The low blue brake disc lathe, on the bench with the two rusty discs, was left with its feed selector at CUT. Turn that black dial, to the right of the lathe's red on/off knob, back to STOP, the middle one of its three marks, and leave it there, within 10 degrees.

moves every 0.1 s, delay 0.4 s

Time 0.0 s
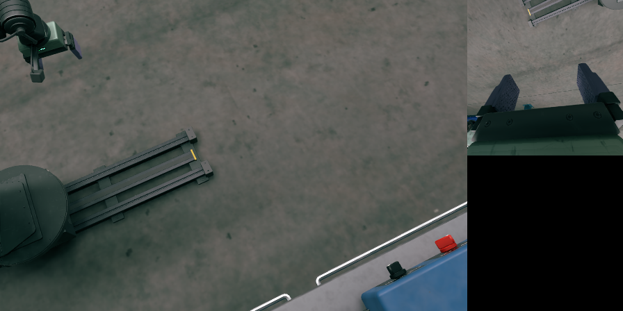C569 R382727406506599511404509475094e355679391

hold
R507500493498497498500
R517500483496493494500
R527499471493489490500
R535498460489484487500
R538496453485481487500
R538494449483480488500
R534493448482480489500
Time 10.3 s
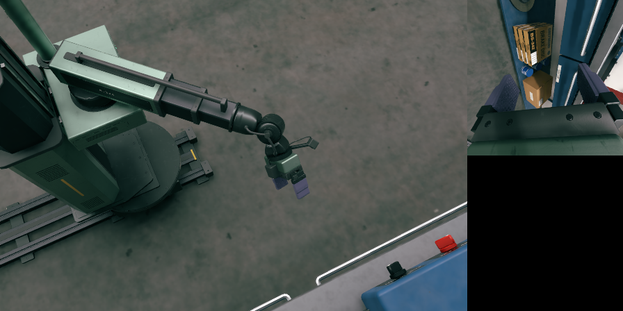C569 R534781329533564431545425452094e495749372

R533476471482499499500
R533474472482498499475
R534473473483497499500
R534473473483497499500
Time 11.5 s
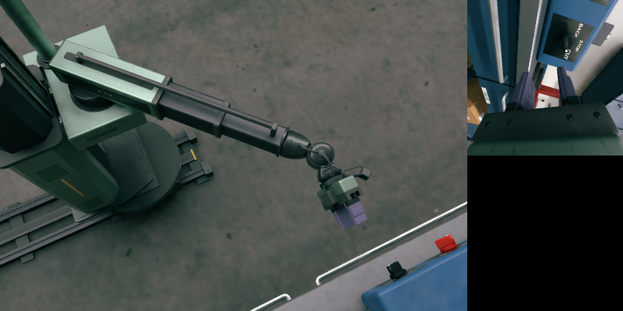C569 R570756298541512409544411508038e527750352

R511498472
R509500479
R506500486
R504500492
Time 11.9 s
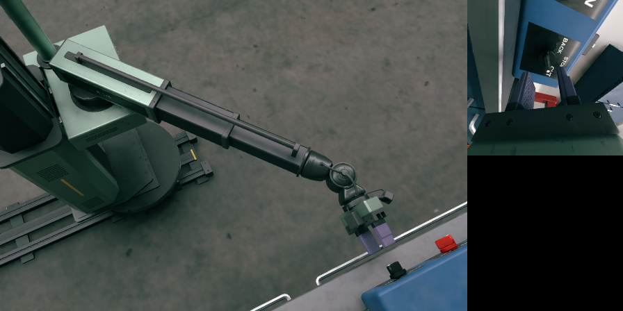C569 R581750284541501409546413520038e539749338

R502500496
hold
hold
hold
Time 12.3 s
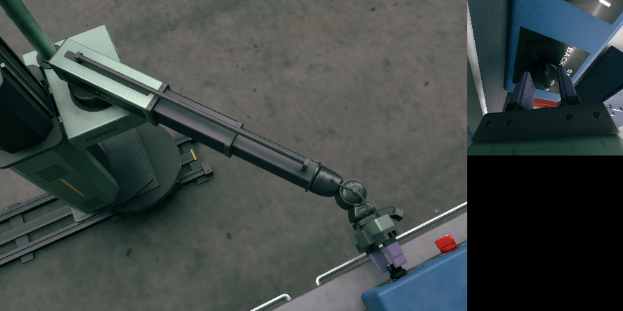C569 R586750272541501409546414520038e544749329

R500500500500501500470
hold
hold
hold
hold
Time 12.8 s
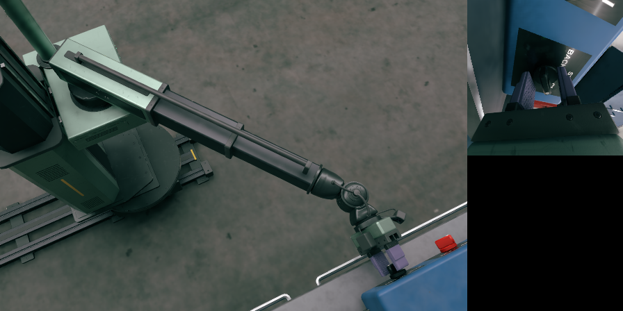C569 R587750271541500409546414520038e544749328

hold
hold
R499501500500500500500
R499501500498500505500
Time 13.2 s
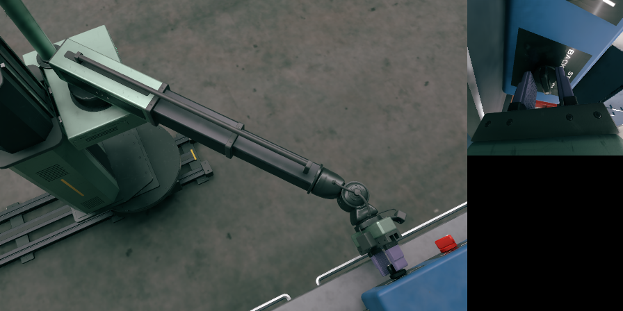C569 R586749271540500409546414520033e545749328

R499501500494500513496
R499501500490500522500
R499501500487500529500
R499501500485500533500
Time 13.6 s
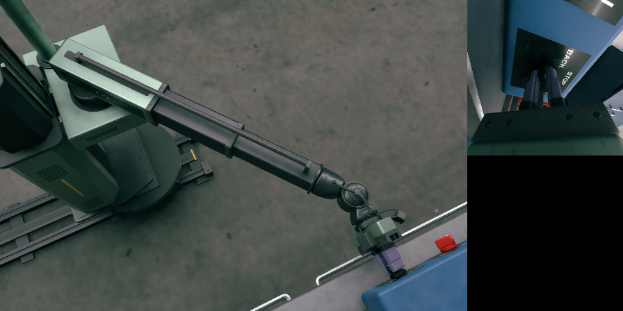C569 R587749271541500409546413520011e545749328

R499501500485500534500
R499501500486500532500
R499501500488501529500
R499502500490501523500
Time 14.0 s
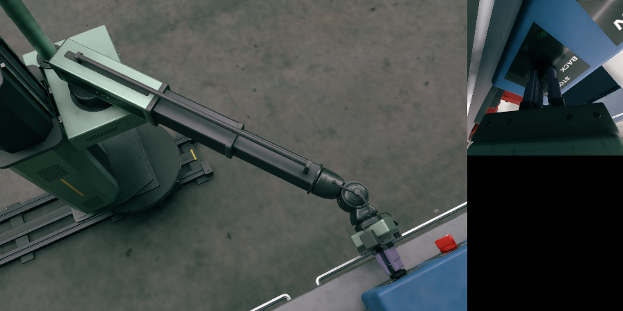C569 R587749271541500409569435531011e544749328

R499502500493501517500
R499502500496501510500
hold
hold
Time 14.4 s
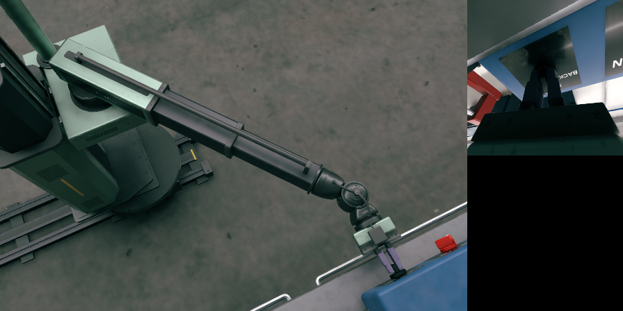C569 R587749271541500409589481541011e545749328

R501501499500500500500
hold
hold
hold
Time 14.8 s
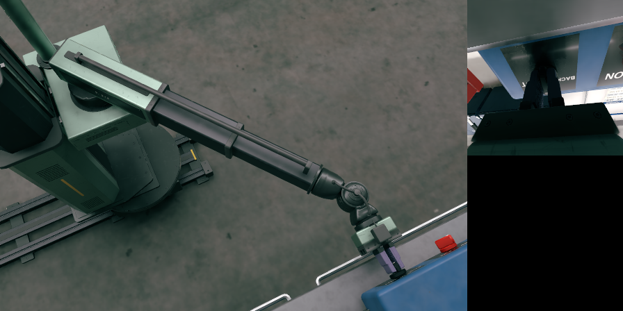C569 R587749271541499409591500542011e545750328

R501501499500500500520
hold
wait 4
R499500501500500500521
R495501508
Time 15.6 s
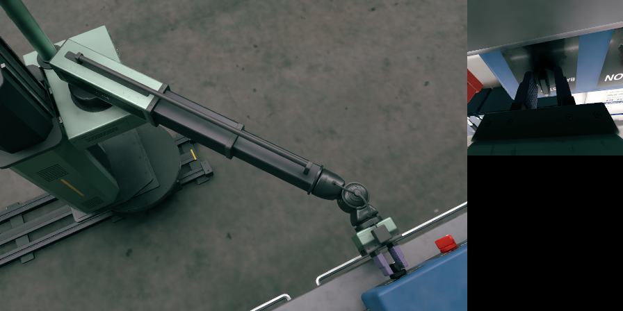C569 R587750271542499409591500542031e545750327

R491501516501501500521
R486500528
R482500539
R479500544500500501500
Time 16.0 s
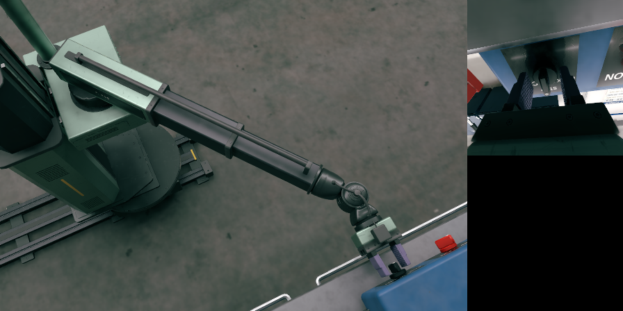C569 R587750272541499409591500541051e545750328

R480500545
R483500537500500500500
R487500528
R493500515
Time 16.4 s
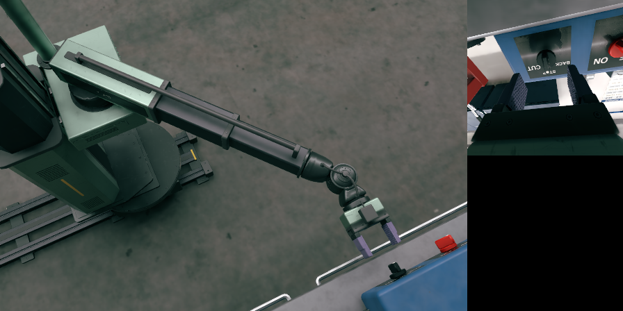C569 R580750286541500409591500541066e539750339

hold
hold
hold
R500500500
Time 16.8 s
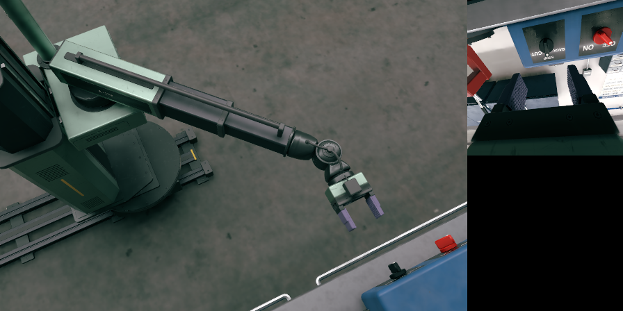C569 R573750300541500409591500541066e530750353

hold
hold
hold
hold
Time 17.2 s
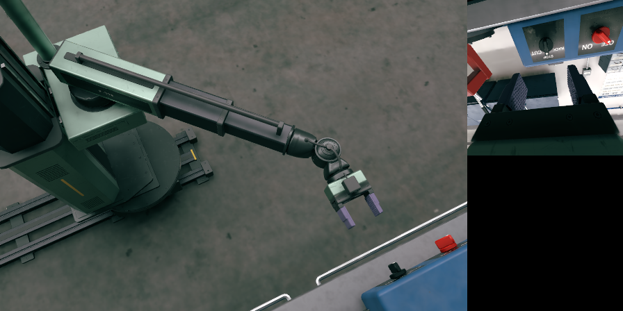C569 R573750301541500409591500541066e530750355

hold
hold
hold
hold
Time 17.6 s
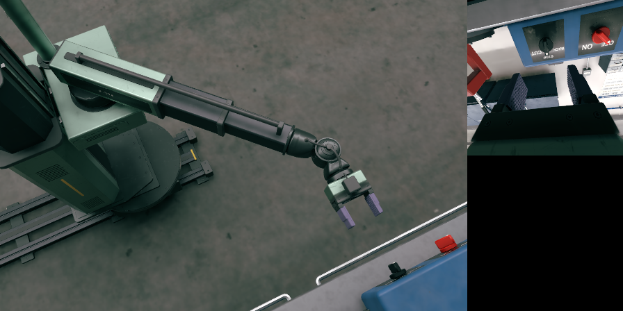C569 R573750301541500409591500541066e530750355

hold
hold
hold
hold
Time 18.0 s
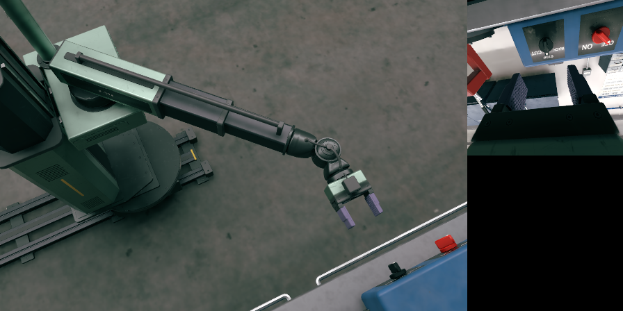C569 R573750301541500409591500541066e530750355

done
